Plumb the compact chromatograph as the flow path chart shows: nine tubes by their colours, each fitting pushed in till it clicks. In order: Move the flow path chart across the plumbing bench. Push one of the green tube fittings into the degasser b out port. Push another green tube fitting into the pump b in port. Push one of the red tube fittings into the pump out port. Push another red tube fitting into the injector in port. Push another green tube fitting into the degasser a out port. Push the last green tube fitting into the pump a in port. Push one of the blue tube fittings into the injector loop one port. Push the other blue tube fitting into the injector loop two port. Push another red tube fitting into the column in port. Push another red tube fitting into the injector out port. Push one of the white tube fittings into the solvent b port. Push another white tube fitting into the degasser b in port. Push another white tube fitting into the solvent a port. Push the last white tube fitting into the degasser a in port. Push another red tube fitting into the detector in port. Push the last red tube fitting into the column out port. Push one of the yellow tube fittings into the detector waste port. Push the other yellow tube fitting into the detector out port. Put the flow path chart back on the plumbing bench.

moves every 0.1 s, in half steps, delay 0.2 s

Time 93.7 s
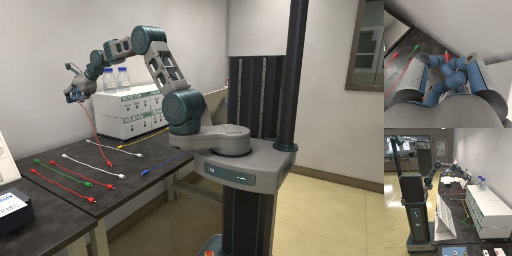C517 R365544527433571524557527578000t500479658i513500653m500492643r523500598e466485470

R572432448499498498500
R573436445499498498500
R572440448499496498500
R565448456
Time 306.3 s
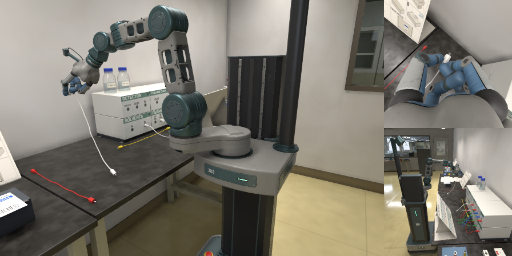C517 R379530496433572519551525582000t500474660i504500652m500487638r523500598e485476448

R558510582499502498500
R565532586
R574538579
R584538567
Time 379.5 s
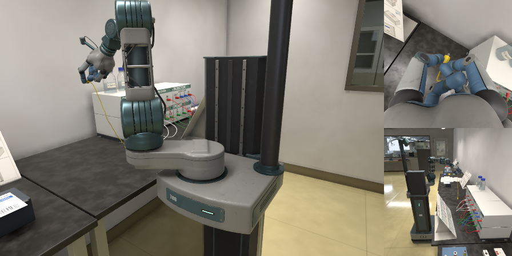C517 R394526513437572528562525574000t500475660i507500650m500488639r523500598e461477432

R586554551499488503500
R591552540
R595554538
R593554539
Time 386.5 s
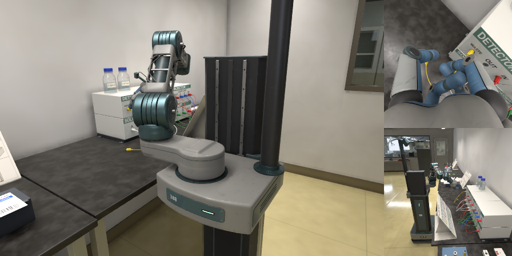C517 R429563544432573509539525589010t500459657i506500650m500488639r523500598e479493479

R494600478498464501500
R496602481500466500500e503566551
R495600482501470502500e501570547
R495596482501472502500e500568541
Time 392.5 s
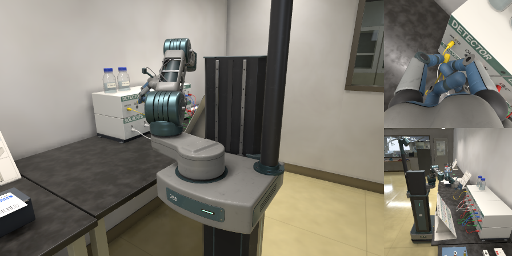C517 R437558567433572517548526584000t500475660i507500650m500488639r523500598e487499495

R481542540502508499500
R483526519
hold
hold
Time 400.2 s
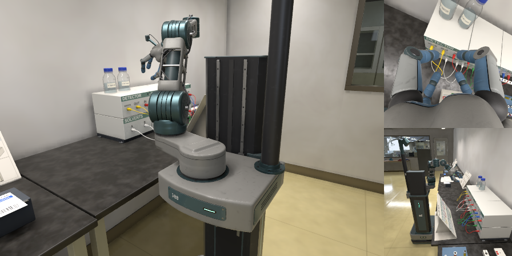C517 R449519568444573540576525560060t500460657i540500657m500539657r460500657e490483481

B444500508
B444499508
B450499507
B459500505
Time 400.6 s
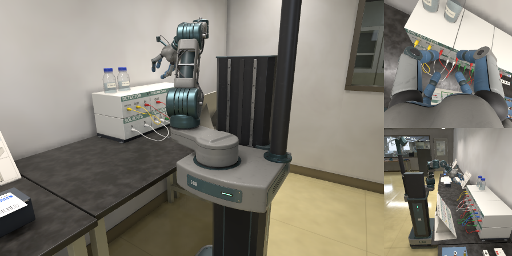C517 R460519586443573539574526562060t500460657i540500657m500539657r460500657e502483500

B471500502
B486500501
hold
hold
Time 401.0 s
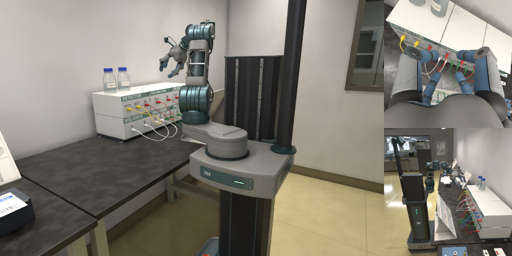C517 R466519597442573538574526562060t500460657i540500657m500539657r460500657e509483511

hold
hold
hold
hold
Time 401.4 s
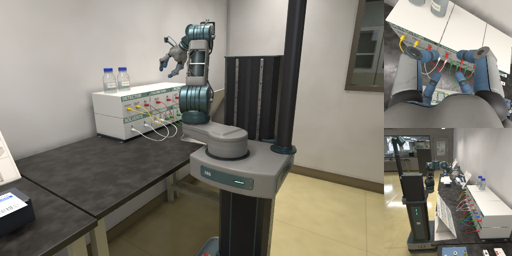C517 R466519596443573538574526563060t500460657i540500657m500539657r460500657e509483510

hold
hold
R507502505501502497500
R530508518502506490500
R562518538503510480500
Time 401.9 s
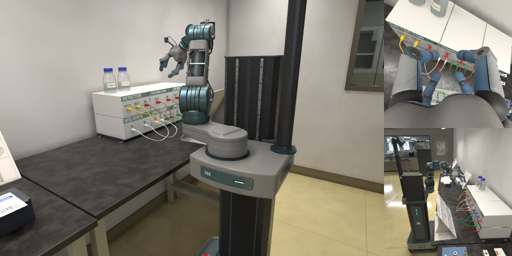C517 R466519596443573538574525562060t500460657i540500657m500539657r460500657e509483510

R602528553501516468500
R638534557497522459500e518508522
R667536549491526453500e521508523
R683532527482526453500e524512524
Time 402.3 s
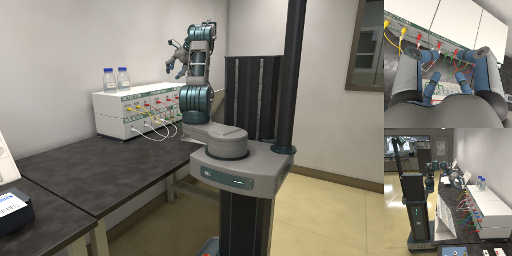C517 R482524605459580543582511556060t500460657i540500657m500539657r460500657e512485515

R682528500473526456500e524514528
R669522474466526464500e520518530
R641518450460524475500e517520529
R607510438461520489500e516518528
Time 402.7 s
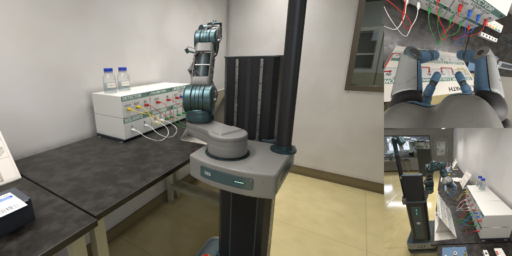C517 R520531610494594534591491541060t500460657i540500657m500539657r460500657e518488521

R573504437463516499500e516522528
R546500445469514505500e516526528
R524498459479510507500e515522524
R513500473487506505500
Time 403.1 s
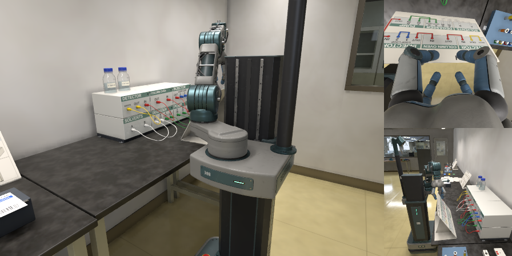C517 R541534597503600509595495531060t500460657i540500657m500539657r460500657e522490525

R506500486492504502500
hold
hold
hold
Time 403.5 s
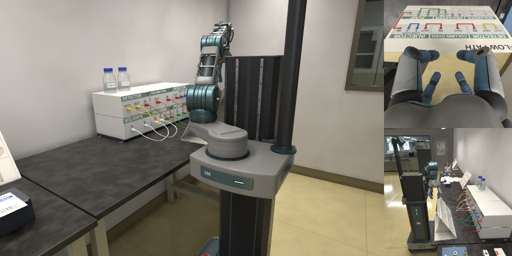C517 R544534592500600500596500527060t500460657i540500657m500539657r460500657e523492527

R496512505
R484548517
R469586527
R465590525
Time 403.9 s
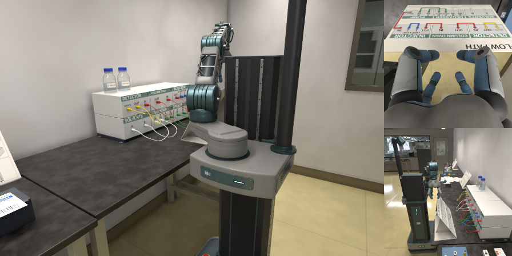C517 R543536593500600500596500527060t500460657i540500657m500539657r460500657e522493527

R480556513
R495520503
hold
hold
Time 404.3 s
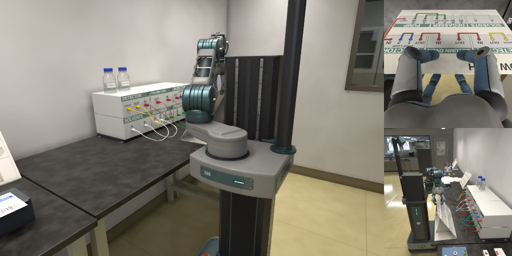C517 R538551597500600499596500527060t500460657i540500657m500539657r460500657e519496528

Rt500507501i495500500m500496501r504500501
Rt500505502
Rt500508501i495500501m500492499r508500499
Rt500510499i495500500m500491498r509500498
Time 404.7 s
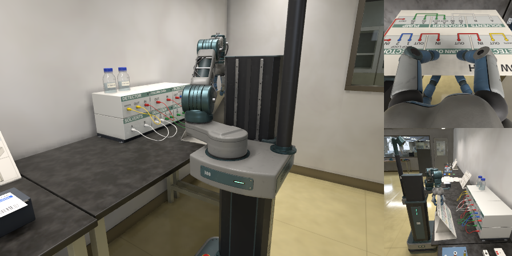C517 R538551597500600500596500527055t500464658i537500657m500538658r462500657e519495528

Rt500511498i495500500m500491498r509500498
Rt500511498m500492498r508500498
Rt500511497m500492498r507500498
Rt500511497m500492498r507500498
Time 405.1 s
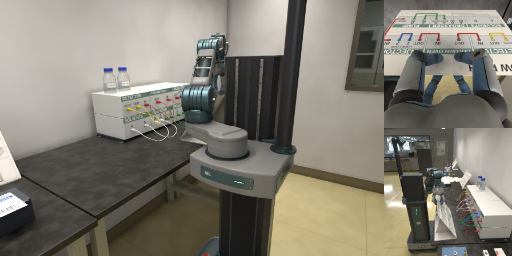C517 R538551597500600500596500527034t500476657i532500658m500528656r471500656e519495528

Rt500511496m500493498r507500498
Rt500511496m500493498r506500498
Rt500511495m500493497r506500498
Rt500512495m500492497
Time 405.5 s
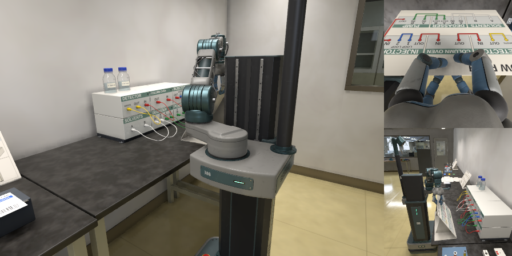C517 R538551597500600500596500527015t500487654i530500658m500521654r479500654e519495528

Rt500511495r506500498
Rt500509498m500496501r504500501
Rt500513492m500495499r504500500
Rm500494498r505500499
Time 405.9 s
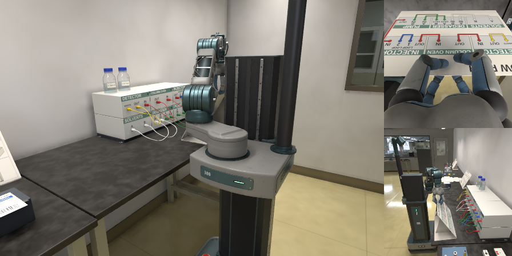C517 R538551596500600500596500527013t500489655i530500658m500521655r479500655e519494527

Rt500512492
Rt500510494m500493498
Rr507501498
Rt500509495r507501497
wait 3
R499496503
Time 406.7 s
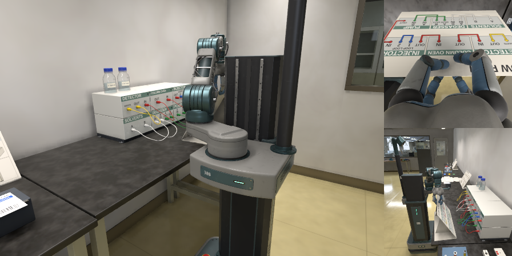C517 R538551596500600500596500527012t500491654i530500658m500521657r478500656e519494527

R493484508
R482460518
R473438523
R472432519500500500500t500507496m500495498r506500498
R476438510t500507496m500496499
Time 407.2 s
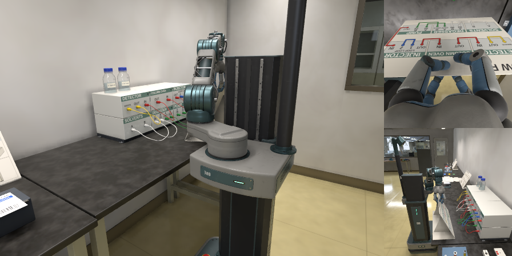C517 R534544599500600500596500527005t500495652i530500658m500519656r479500656e519496531

R481456503t500508495m501497500r505500499
R491478500m501497500
Rt500508495m501496500
Rm501496499r504499499
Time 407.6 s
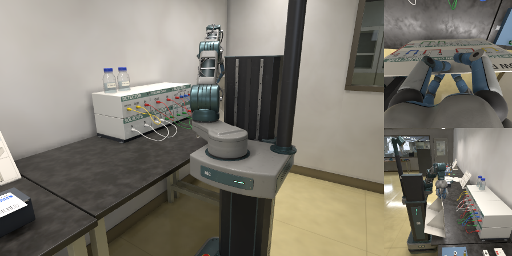C517 R531534601500600500596500527005t500496651i530500658m500520658r480500657e520497535

hold
hold
R501498497500498500500
R503498496500492500500
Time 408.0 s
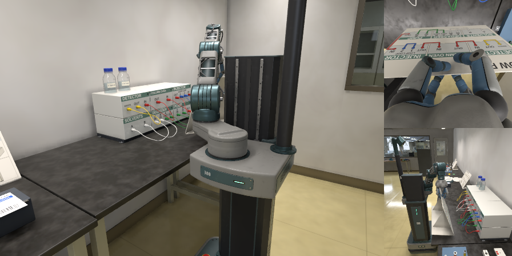C517 R531534601500600500596500527004t500497651i530500658m500520658r479500657e520497535

R508498494500478500500
R515498490500462500500
R520498485500450500500
R521498480500440500500
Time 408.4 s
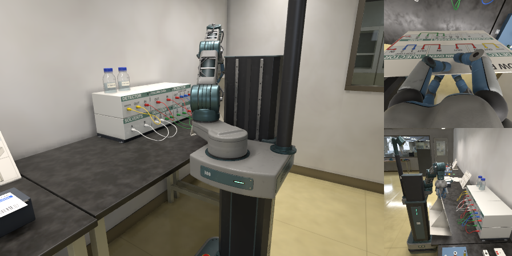C517 R532534600500600500591500541005t500497651i530500658m500521659r479500658e521496534

R524500476500438500500
R522500477500440500500
R518500482499450498500
R511498487499464498500
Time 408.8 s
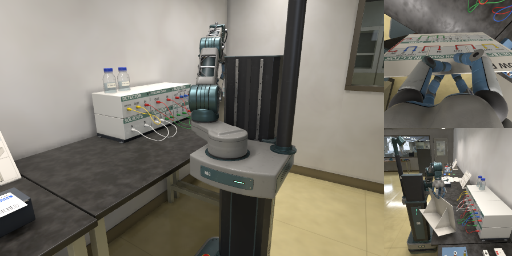C517 R537535595499600500565500576004t500497651i530500658m500521658r479500657e522493529

R505498493500480500500
R503498496
hold
hold
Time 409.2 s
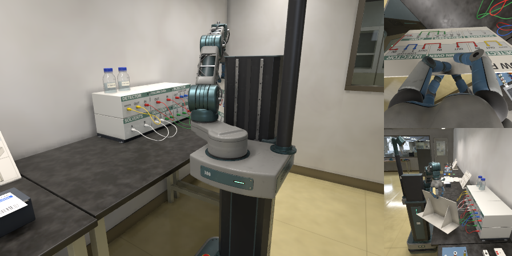C517 R539535594500600500551500586004t500498651i530500658m500520658r479500658e522491527

R501498497500500500500
R502498495500496500500
R504496491500488500500
R510494484500478500500
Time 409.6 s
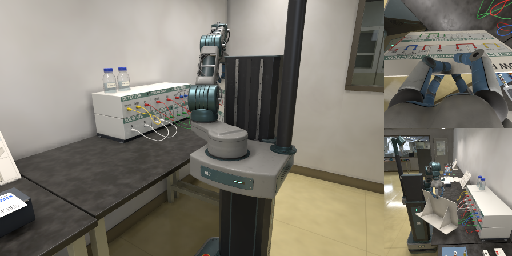C517 R539535593500600500550500586004t500498651i530500658m500521658r479500658e522491527

R514492475500468500500
R517490464500460500500
R518490457500452500500
R517492451500446500500
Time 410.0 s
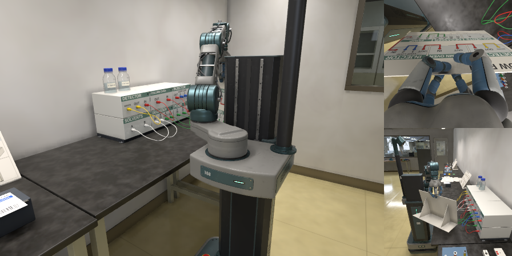C517 R542534589500600500530500595004t500498651i530500658m500521658r479500658e521488522

R519492445499440498500
R518494439499434498500
R516496435500432500500
R513498433498430501500
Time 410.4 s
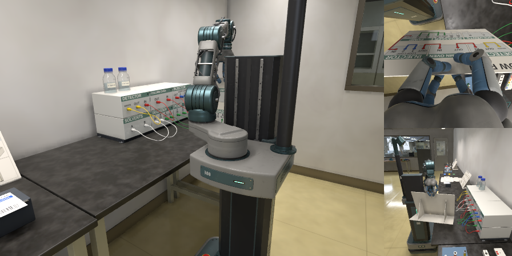C517 R546533577500600500488500599004t500498651i530500658m500521658r479500658e520483512

R510500432498432501500
R506502434500434500500e477484447
R503502436500438500500e473490451
R499504442498444501500e475492456
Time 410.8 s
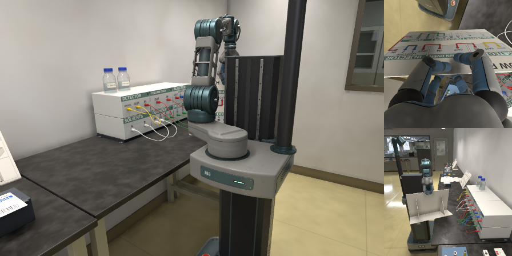C517 R549534563500600500442500581004t500498651i530500658m500521658r479500658e516478499

R500504448498450501500
R500504457500458500500
R496502466500468500500
R496500475499478498500
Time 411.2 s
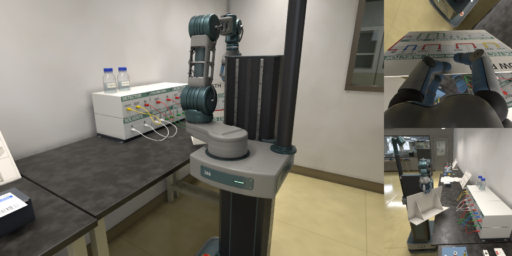C517 R549535552500600501416499554004t500498651i530500658m500521658r479500658e511476491

R500500487497486499500
hold
hold
hold
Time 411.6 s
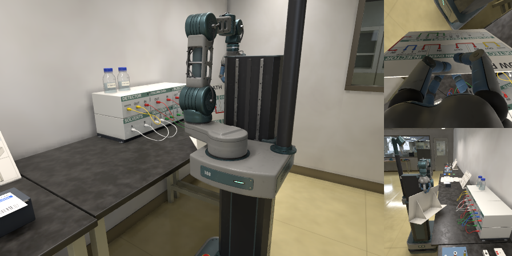C517 R548536549500600500410500544004t500498651i530500658m500521658r479500658e509476489

hold
R491498505500496500500
R457498522500474500500
R405500547500440500500
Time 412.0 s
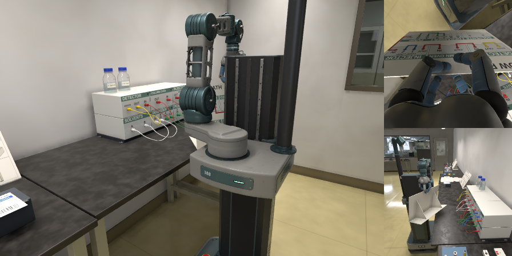C517 R548536549500600500410500543004t500498651i530500658m500521659r479500658e509476489

R358500557502416499500
R351502547502416499500
R394500525500440500500
R454500510500472500500
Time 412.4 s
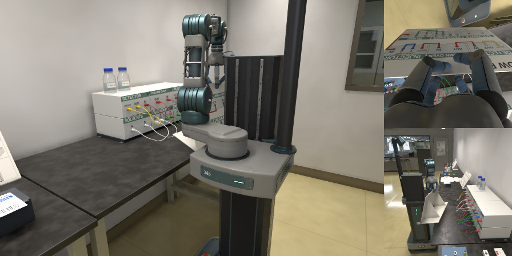C517 R523536559500600500400500493004t500498651i530500658m500521659r479500658e504477489

hold
R502498499
hold
hold
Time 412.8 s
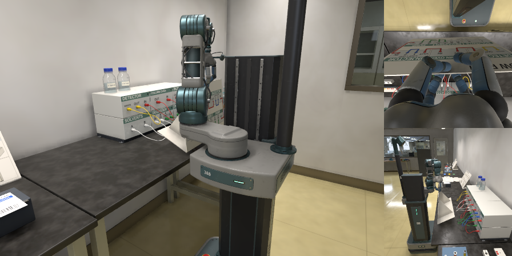C517 R516536560500600500402500481004t500498651i530500658m500521659r478500658e502477490

R496500505
R473510523t500508495
R445522542t500509494m500496499
R435526545t500509494r505500499
